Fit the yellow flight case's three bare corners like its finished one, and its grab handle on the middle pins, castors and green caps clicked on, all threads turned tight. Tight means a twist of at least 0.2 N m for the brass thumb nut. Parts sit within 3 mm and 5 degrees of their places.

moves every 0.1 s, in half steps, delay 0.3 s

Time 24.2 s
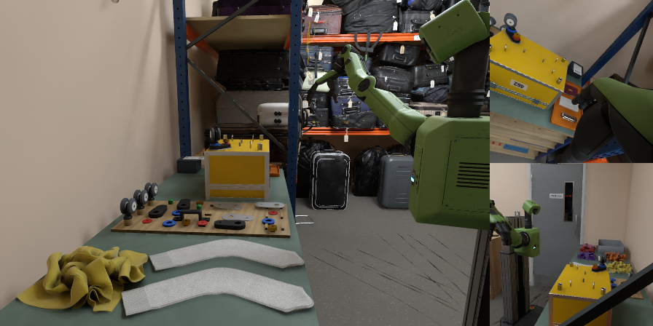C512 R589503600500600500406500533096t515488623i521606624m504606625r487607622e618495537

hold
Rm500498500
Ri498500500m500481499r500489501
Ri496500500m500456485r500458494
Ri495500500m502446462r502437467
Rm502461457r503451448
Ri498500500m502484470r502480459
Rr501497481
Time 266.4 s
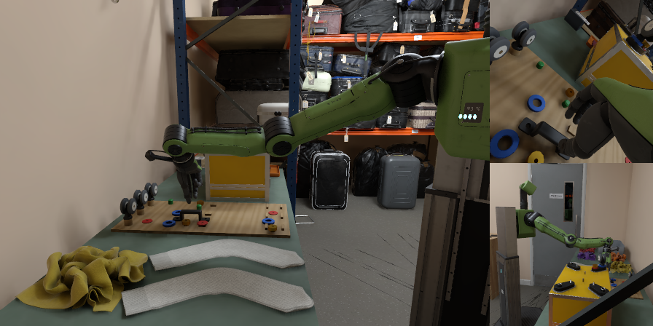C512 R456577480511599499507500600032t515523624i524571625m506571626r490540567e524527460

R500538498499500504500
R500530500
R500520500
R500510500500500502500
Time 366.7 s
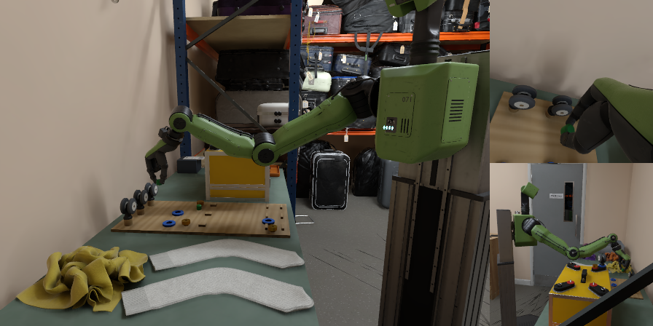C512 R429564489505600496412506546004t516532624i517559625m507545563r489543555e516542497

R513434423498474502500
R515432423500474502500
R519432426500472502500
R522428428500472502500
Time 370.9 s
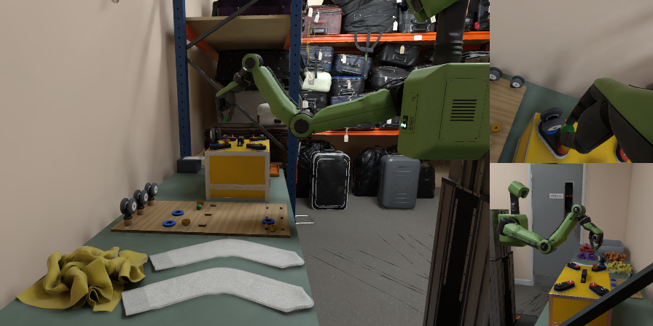C512 R482518542500600499409500541004t516532624i517559625m507545563r489543555e552524526

B500500465
B500500485
R495500493
R499500496
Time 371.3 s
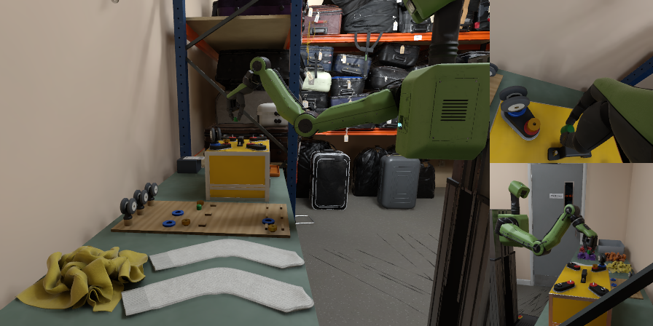C512 R493519563500600499415500553004t516532624i517559625m507545563r489543555e561524538

hold
hold
hold
hold
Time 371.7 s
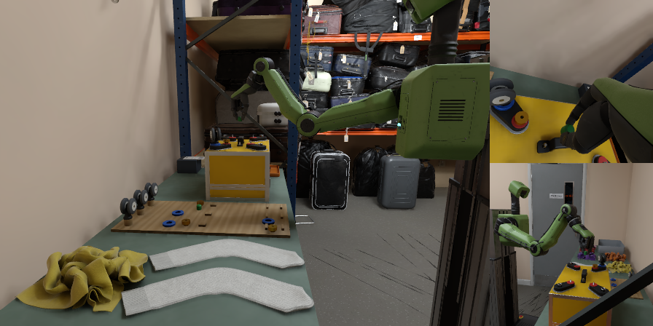C512 R495519566500600499416500555004t516532624i517559625m507545563r489543555e563524540

R498514498
R498532498
R498552500502500500500t504519493i502483493
R498562500
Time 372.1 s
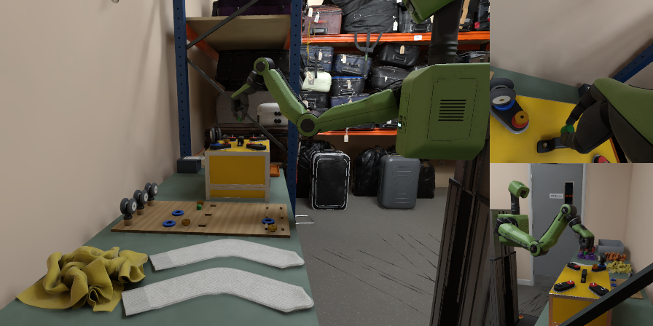C512 R495519566500600499416500555004t516532624i517559625m507545563r489543555e563524540

R500550498500500498500
R500526498
R500510498500500500500t500519493
hold
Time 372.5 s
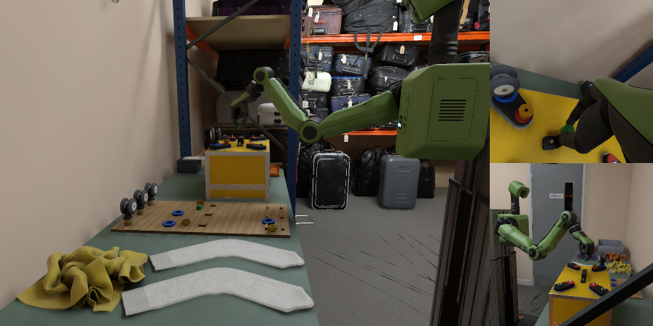C512 R495529566500600500416500555004t518533624i516559625m507545563r489543555e565532539

hold
hold
hold
R500504500
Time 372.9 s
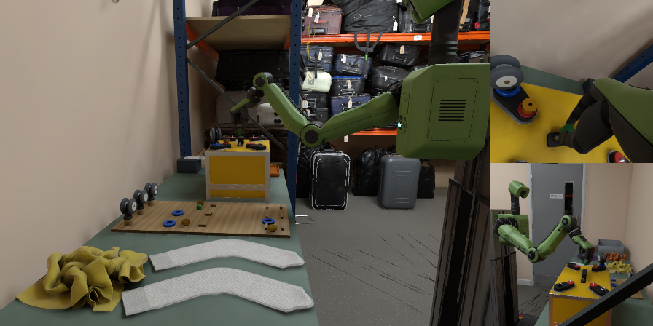C512 R495533566501600500417500555004t519533624i516559625m507545563r489543555e566534539

R500510502t499518493
R500522502500502500500
R500530502
R502530502500502500500
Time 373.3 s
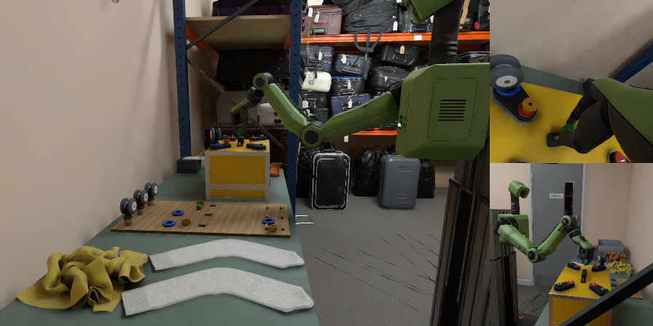C512 R495533566501600500417500555004t518533624i516559625m507545563r489543555e566534539

R502526502
R500524500500502500500
R500520500
R500514502
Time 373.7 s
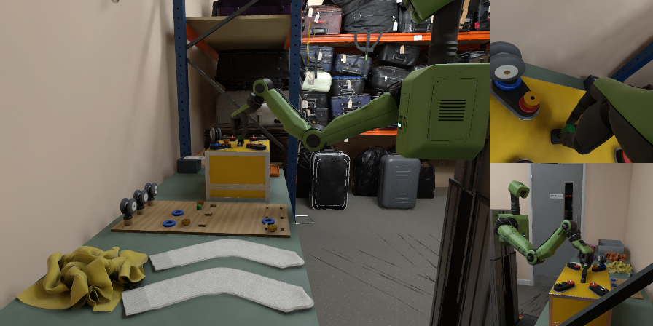C512 R495539566501600500417500556004t516533624i516559625m507545563r489543555e568538538

R500510500
hold
hold
hold
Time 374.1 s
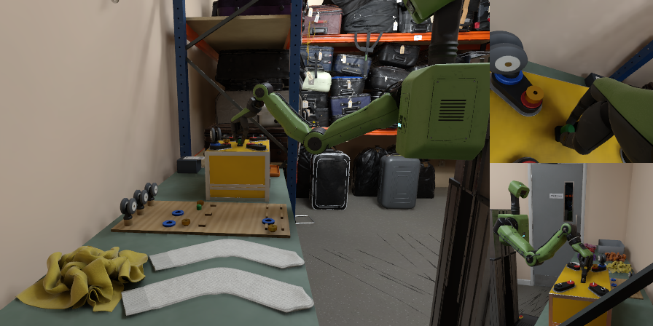C512 R495543566501600500418500557004t516533624i516559625m507545563r489543555e570541538

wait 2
Rt500509497i501491497
Rt501500500i500499500
Rt500499500i500501500
Rt500498500i500503500
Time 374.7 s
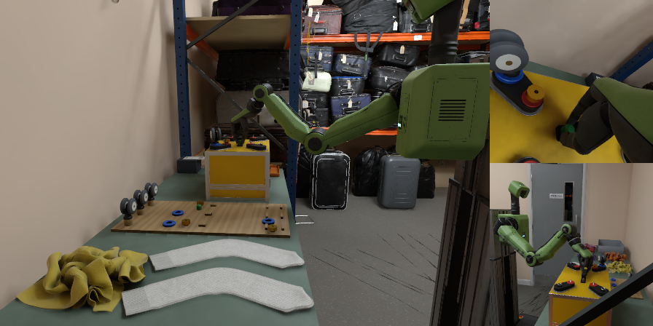C512 R495543566501600500418501557004t516533624i516559625m507545563r489543555e570541538

Rt500497500i500504500
Rt499495500i499507500m500500502r500499503
Ri499507500m500501504r500499505
Ri499507500m500498508r500499505
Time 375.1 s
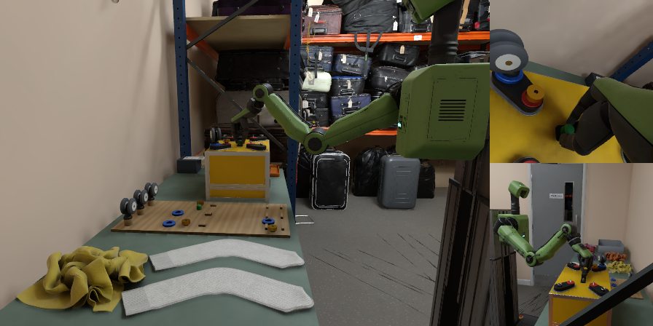C512 R495543566501600500418501557008t517530624i516561625m507545563r489543555e570541538

Rt499499500i499502500m500498508r501499505
R500500500i500499500m500498504r501499505
R500494500m500500502r500499504
R500482500m500501502r500499503
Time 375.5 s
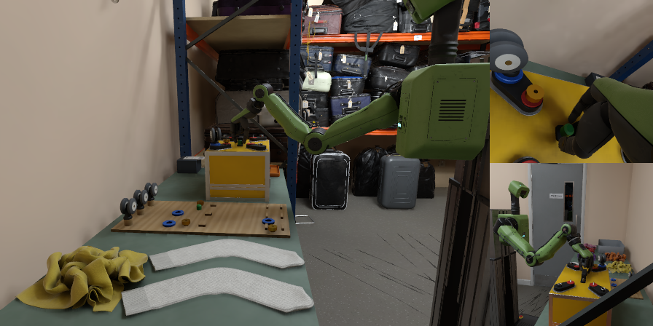C512 R495543566501600500418501557016t516526624i515569625m507545568r489542560e570541538

R500474498
R500470498
R500476498500498502500
hold
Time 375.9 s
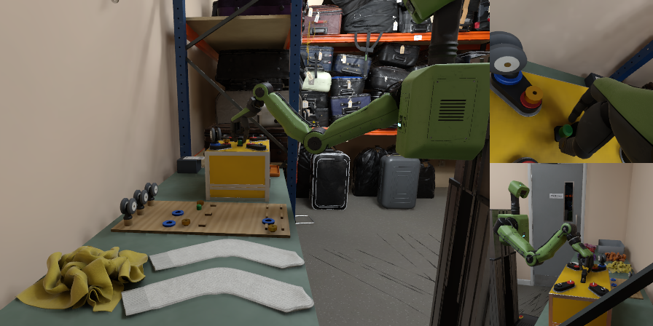C512 R495541567500600500418500557016t515525624i515569625m507543573r490540566e569539538

R500498498500500500500
hold
hold
R500500500
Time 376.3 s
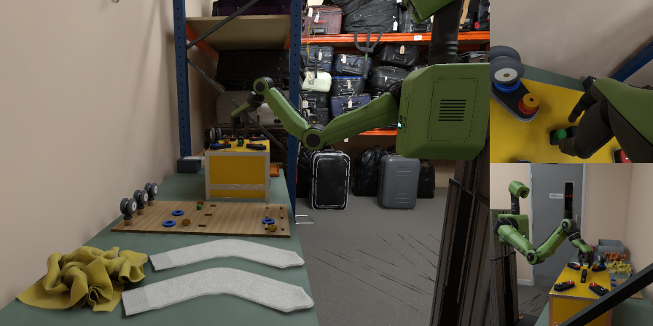C512 R495537566500600500417500556016t515525624i515568625m507544574r490540566e568537539

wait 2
Rt500504500i500495500
hold
Rt500504500i500495500
Rt500503500i500495500
Rt500503500i500495500
Rt500503500i501495500
Rt500503500i501495500
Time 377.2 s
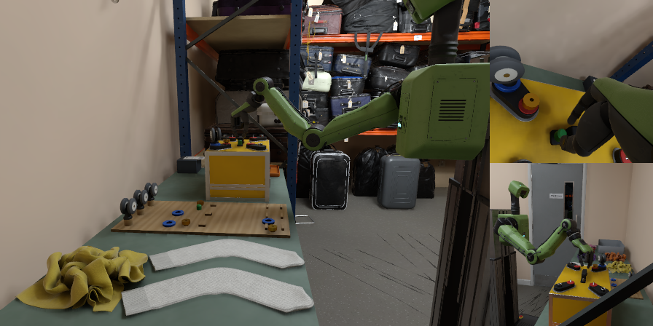C512 R495537566500600500417500556010t515529624i515564625m507544574r490540566e568537539

Rt499503500
Rt500503500
Rt500504500
Rt500502500i500497499
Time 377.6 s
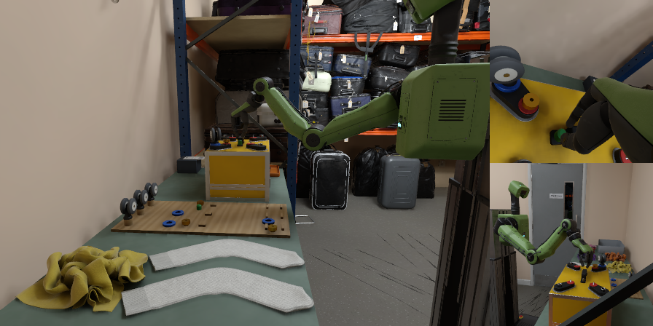C512 R495537566500600500417500556003t515532624i516558626m507544574r490540566e568537539

Rt501512496i502487495m500500498r500500498
R500502500t500503499i500497499m499500500r499500500
R500506500t501510497i502492497m500500498r500500498
R500512500t500502500i500499500m500500497r500500497
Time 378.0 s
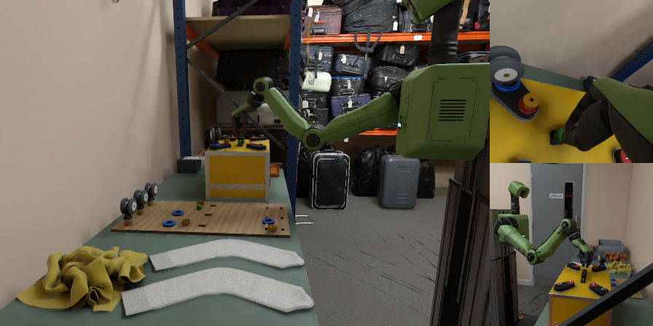C512 R495537566500600500417500556000t515536624i516555625m507544574r490540566e568537539

R500520500t500500501i500501500
R500524500t500498501i499505501m500500503r500500503
R500522500i499504501
R500526498i499504501r500500503
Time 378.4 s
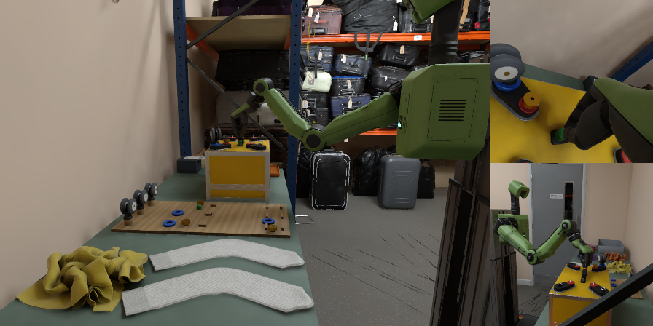C512 R495538566500600500417500556000t515540623i517551624m506544572r490540564e568538538

R500534500498502498500i499504501
R500536500t500498500i499503501
R500538500t500500501i499502501
R500540500t501506498i501496499m500500498r500500499
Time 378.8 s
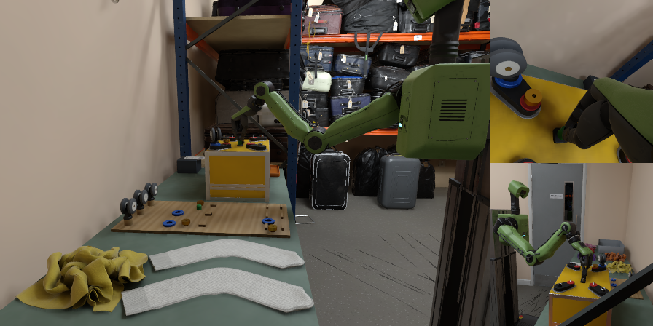C512 R495541566498600501418498557000t515539624i516554625m506544574r490540566e570541538

Rm500500497r500500497
Rm500500497
Rm500500497r500500497
Rr500501498
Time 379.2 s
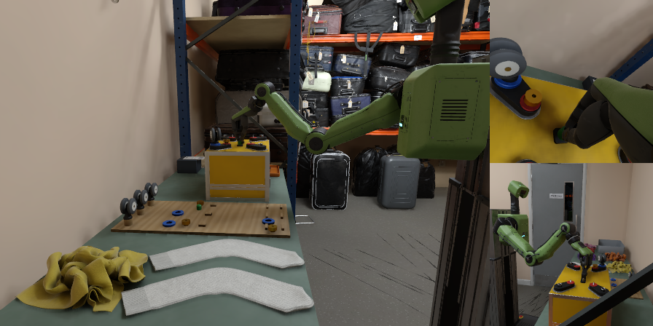C512 R495541566497600501418497557000t515539624i516554625m506544574r490540566e570541538

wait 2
R498526500
R498514500
R498502500
R500492498499498496500
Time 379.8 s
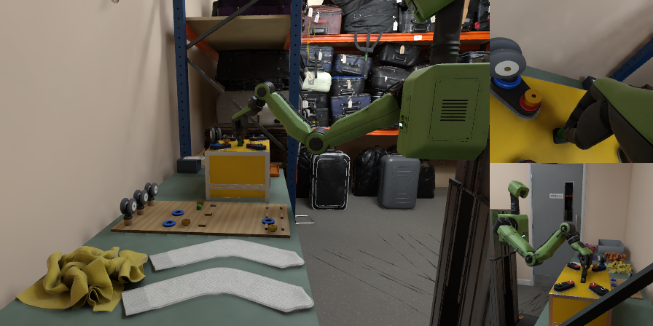C512 R495541566496600501418496557000t515540624i517554624m507544570r490541562e570541538

R500490498
Rt500505499i500496499
Rt500506498i500495498m500500499r500500499
Rt499496501i499503501m500499504r500499504
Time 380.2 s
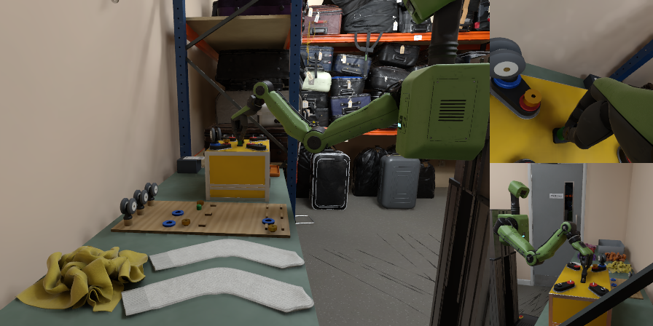C512 R495540566500600500418500557000t516541623i517553624m507544570r490541562e569539538

Rt500492501i499507501
Rt500484501i499515501
hold
hold
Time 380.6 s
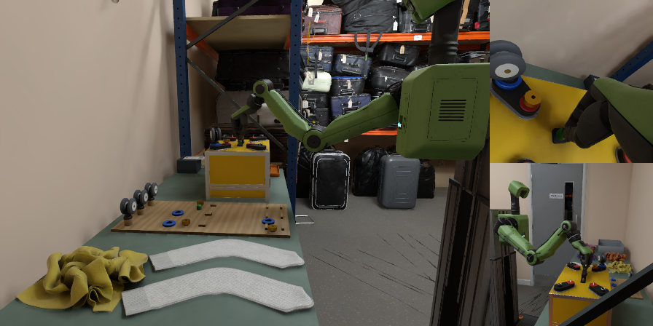C512 R495539566500600500417500557000t515540623i516555625m507543572r490540564e569539538

Ri499504500
Ri499501500
R500502500
R500508500
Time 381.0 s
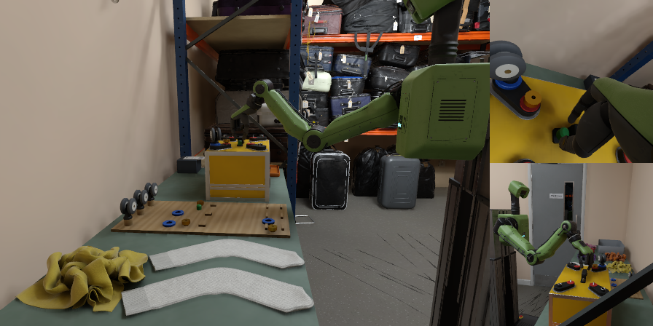C512 R495539566500600500417500556014t515526624i516568626m507543574r490540566e569539538

R500514500
R500516500
R500514500
R500510498
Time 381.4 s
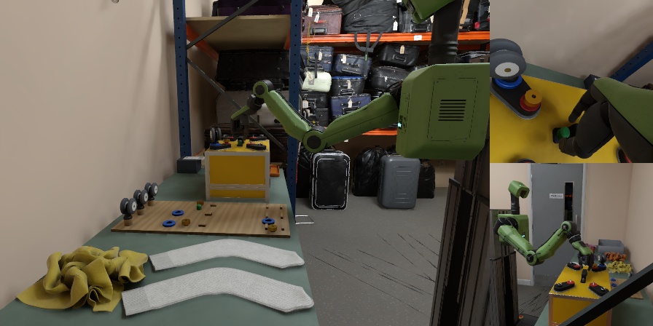C512 R495540566500600500418500557016t515525624i515569626m507543574r490540566e569539538

hold
R500500500
hold
hold
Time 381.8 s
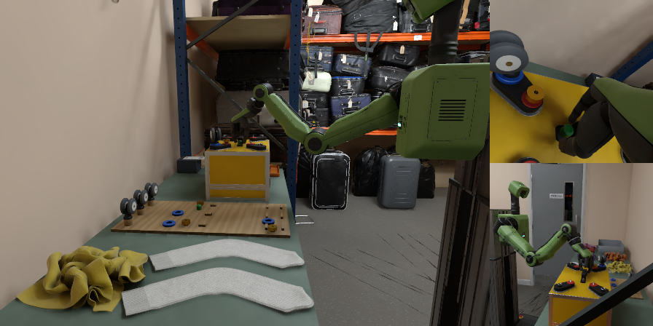C512 R495543566500600500418500557016t515525624i515569626m507543574r490540566e570541538

Rt500505500i500494500
hold
Rt500505500i501494500m500501501
Rt500504500i500499500
Rt500504500
Rt500501500
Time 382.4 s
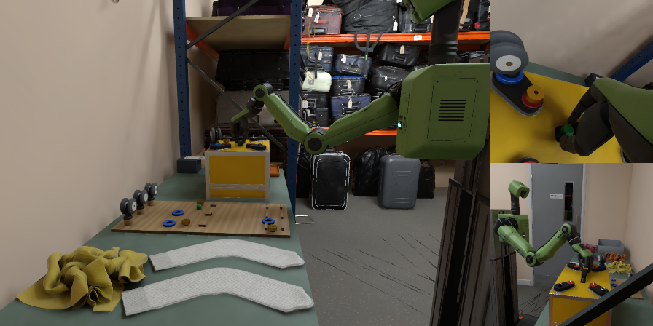C512 R495543566500600500418500557009t515529624i515564626m507543574r490540566e570541538

Rt500504499i501493498m500500499
Rt501510497i502486496m500500497r500500498
Rt501517494i503480493r500500497
Rt501513496i502487496m500500497r500500497
Rt501507498i501493498m500500497r500500497
R502496500m500500497r500500497
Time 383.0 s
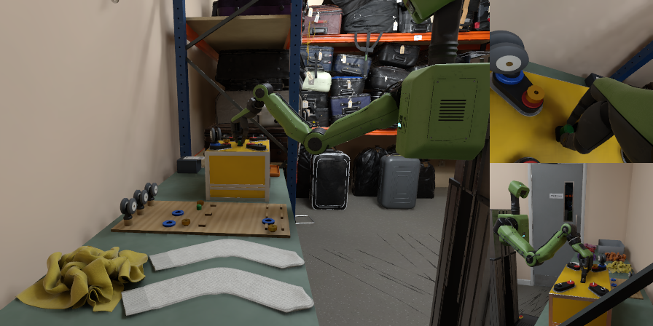C512 R495543566500600500418500557005t515532624i516561625m507544573r490540565e570541538

Rm500500497
R500494500m500500497r500501497
Rm500500497
Rt500509497i501492497m500500497r500501497
